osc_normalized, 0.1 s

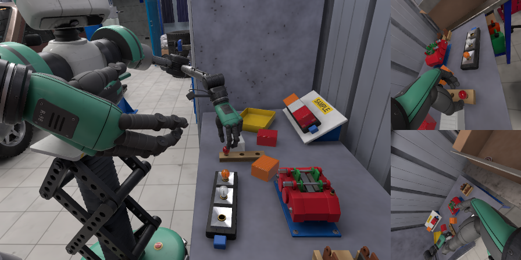R 459 -314 408, 15 98 -14, 78 -20 -60, 96, tips 15 -12 123, 21 106 124, 4 106 125, -13 107 122, -28 104 102. L 450 155 71, 0 0 -100, -71 70 0, 36, tips 15 -21 124, 23 -72 126, 6 -72 125, -10 -40 66, -22 -39 59. Base. Camera 634 -587 513, -33 83 -45, 94 34 -8

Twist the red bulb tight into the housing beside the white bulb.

[0.000, 0.000, 0.000, 0.000, 0.000, 0.000, -1.00, 0.000, 0.000, 0.000, 0.000, 0.000, 0.000, 0.000, 0.000, 0.000, 0.000, 0.000, 0.000, 0.000, 0.000, 0.000, 0.002, 0.000, -0.041, 0.013, -0.004, 0.000, 0.40, 0.000, -0.019, 0.000, 0.000, 0.012, 0.000, 0.000, 0.013, 0.000, 0.000, 0.000, 0.000, 0.000, 0.000, 0.000, 0.000, 0.000, 0.000]
